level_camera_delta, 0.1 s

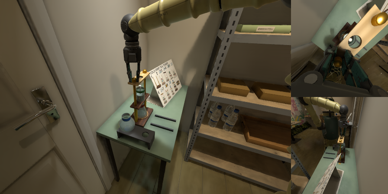R -61 247 575, 0 100 0, 100 0 3, 25. Head -3 33. Camera 1274, 0 54 84, 100 0 0

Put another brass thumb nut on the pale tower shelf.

R506502499501555499475
